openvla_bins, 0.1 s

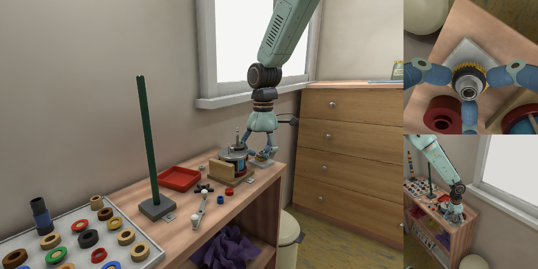R 194 70 651, 5 96 28, -69 24 -68, 37, tips 0 -29 132, 22 13 132, -23 12 133. Base. Camera 289, -5 -96 -28

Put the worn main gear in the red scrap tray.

128 128 128 128 128 128 82 128 128 128 128 128 128 128 128 128 128 128 128
